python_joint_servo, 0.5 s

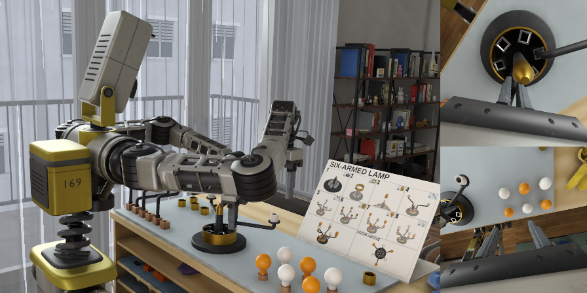R joints 97 70 -73 106 99 -112 36, 389 -350 267, 0 0 -100, 3 -100 0, 60. L joints 94 -8 -108 66 -78 75 12, 450 -93 82, -1 0 -100, 85 52 -1, 11. Torso joints 442. Base. Camera -500 -1215 613, 61 77 -18, 79 -62 3
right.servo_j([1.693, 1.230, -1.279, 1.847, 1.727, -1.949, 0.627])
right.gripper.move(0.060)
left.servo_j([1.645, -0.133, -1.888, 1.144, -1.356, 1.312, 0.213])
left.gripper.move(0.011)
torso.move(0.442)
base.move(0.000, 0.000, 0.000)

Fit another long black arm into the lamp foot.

right.servo_j([1.695, 1.229, -1.278, 1.845, 1.728, -1.952, 0.627])
left.servo_j([1.643, -0.131, -1.888, 1.148, -1.358, 1.308, 0.215])
left.gripper.move(0.000)
